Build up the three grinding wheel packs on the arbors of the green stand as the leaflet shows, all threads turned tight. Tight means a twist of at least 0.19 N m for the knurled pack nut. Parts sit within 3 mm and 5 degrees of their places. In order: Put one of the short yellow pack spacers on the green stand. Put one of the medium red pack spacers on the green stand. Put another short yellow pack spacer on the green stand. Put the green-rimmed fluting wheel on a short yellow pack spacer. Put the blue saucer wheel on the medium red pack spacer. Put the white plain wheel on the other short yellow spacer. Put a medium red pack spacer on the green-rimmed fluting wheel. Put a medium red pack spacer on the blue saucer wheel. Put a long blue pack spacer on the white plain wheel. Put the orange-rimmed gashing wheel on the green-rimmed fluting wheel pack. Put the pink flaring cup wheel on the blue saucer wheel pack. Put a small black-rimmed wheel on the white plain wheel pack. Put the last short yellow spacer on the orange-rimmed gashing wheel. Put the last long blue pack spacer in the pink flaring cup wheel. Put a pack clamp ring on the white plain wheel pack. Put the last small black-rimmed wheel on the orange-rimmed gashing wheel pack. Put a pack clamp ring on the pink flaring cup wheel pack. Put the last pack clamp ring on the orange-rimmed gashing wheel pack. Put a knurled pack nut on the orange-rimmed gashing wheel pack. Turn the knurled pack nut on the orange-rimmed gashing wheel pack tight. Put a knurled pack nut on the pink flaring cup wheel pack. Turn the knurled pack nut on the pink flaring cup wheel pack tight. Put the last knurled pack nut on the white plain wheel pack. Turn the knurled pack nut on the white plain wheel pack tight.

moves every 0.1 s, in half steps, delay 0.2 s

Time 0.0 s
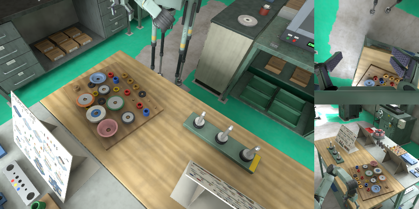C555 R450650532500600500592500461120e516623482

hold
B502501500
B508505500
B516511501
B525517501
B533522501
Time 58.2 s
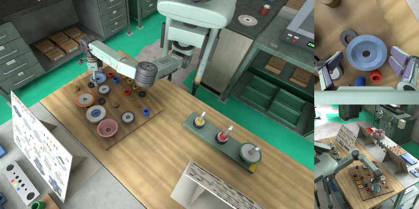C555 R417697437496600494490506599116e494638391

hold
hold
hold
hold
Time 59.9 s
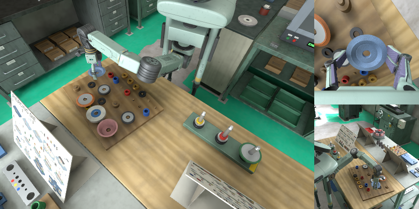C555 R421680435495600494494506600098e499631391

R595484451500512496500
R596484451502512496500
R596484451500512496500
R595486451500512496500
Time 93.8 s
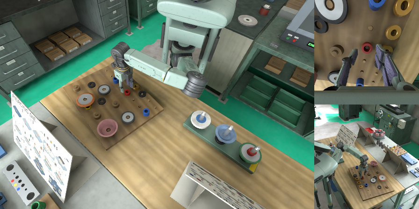C555 R465687412500600500564500577049e547635375

R500526502
hold
hold
R500498500500500500473
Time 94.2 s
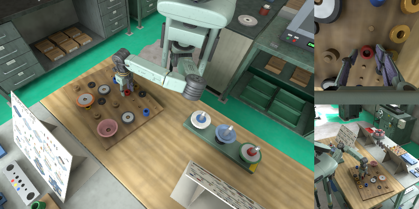C555 R465694412500600500564500577049e547638374

hold
hold
hold
hold
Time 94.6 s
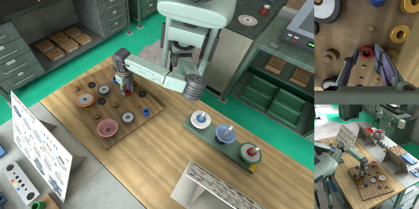C555 R465694412500600500564500577038e547638374

hold
hold
hold
R500478498
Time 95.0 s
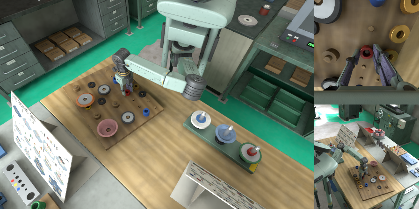C555 R465694412500600500564500577035e547638374

R502452498
R504430498
R513418493
R539428480
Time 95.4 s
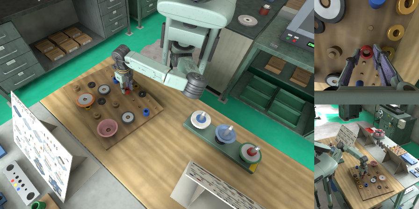C555 R465687411499600500564501577035e547636375

R566444468
R586458456
R592470453
R596474451
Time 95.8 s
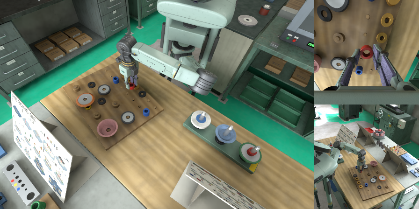C555 R475672406499600500564501577035e556632377

R598474451e604502537
R598476451e601492548
R598474451e600488558
R596474451e588494559
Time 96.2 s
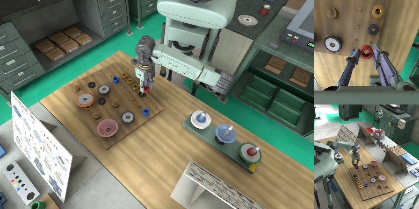C555 R496666396499600500564501577035e578635382

R596474451e581490566
R596474451e576484574
R596474451e564486568
R595478451e555490565
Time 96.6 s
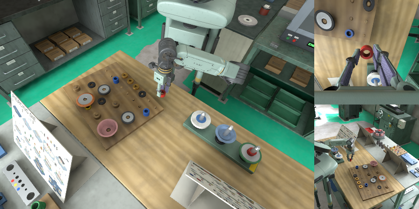C555 R520660384499600500564500577035e602633399

R595482449e545492560
R595484445e537490559
R595486443e530490552
R596490441e524498539
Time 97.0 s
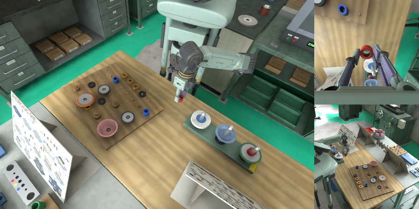C555 R538656374499600500564500577035e611632409

R594494441e519502528
R594498441e513498524
R594500439e508500515
R592502436e505504507
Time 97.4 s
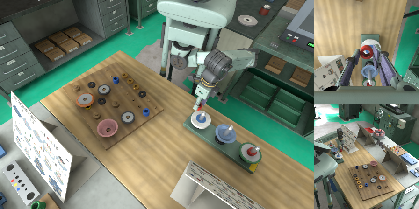C555 R561654360499600501564500577035e617631419

R592504436e500500502
R592502438e497500494
R586502442e494504483
R566502454e494502485
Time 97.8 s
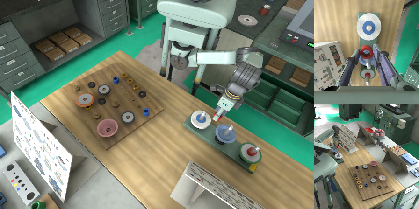C555 R581654347499600501564500577035e618632420

R542504469e493492495
R520500484e494490499
R505500493e498494502
Re500498500
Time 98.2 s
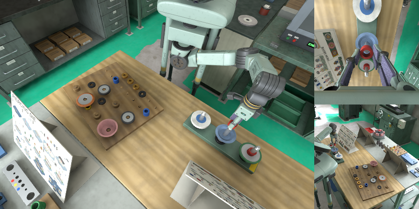C555 R591654340499600500564500577035e617631418

hold
R498502500
R500510500
R500522502
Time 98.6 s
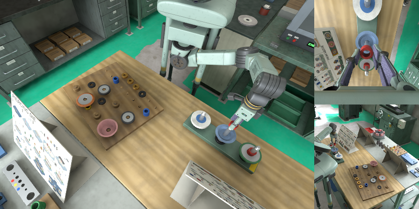C555 R591654339500600500564500577035e617631418

R500526502
R500528500
R500538500
R500550500
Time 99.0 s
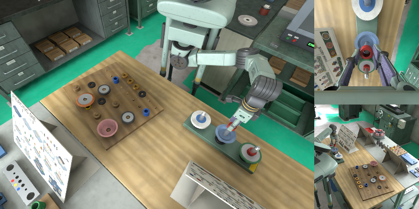C555 R591659340500600500564500577035e618633419

R500562498
R500560500
R498546500e509514507
R498532500e503500506
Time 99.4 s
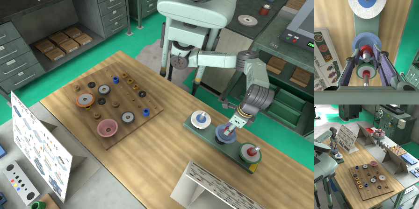C555 R591670340500600500564500577035e621638420

R498514500e500496504
hold
hold
hold
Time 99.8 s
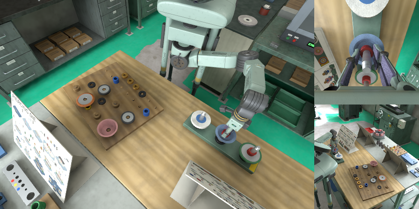C555 R591676340500600500564500577035e622639421

R500500498500500500513
hold
hold
hold
R500500502
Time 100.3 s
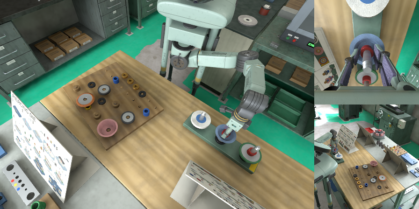C555 R591676339500600500564500577043e622639421

hold
R500488500
R500466500
R498442500
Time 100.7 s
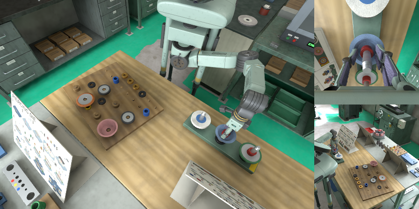C555 R591675340500600500564500577048e622639421

R498422502
R480424512
R452442531e492482501
R428466548500502500504e500500498
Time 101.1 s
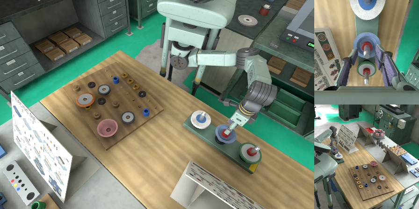C555 R591662340500600500564500577048e619634420

R417486557e503502504
R410498562
R406502563e498498498
R404502561e493498489
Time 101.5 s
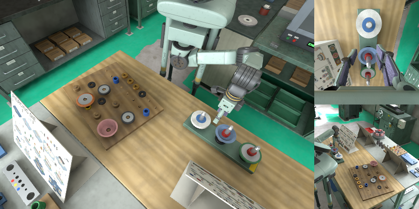C555 R575656350500600499564500577052e618632421

R405504557e488494484
R403510555e483496474
R402516549
R398526542
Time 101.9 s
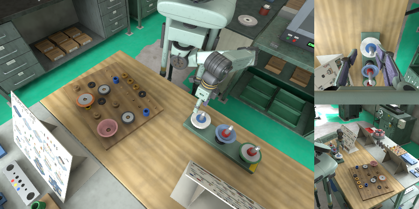C555 R554656363501600499564500577052e617630420

R397534536e466498450
R400542526
R399550518
R402552512
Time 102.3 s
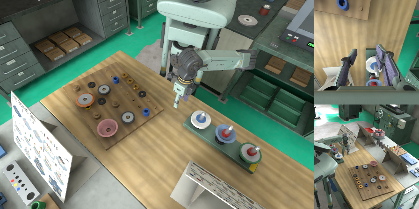C555 R533662372501600499564500577052e611629412

R402554510e441510435
R404556509e436526428
R405558507e431522433
R417550506e436520446
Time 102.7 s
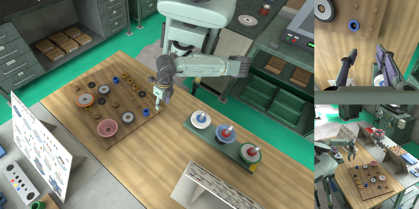C555 R509675375501600500564500577052e596630395

R437536505e449530454
R459524503e468532466
R480514502e484518482
R492506501
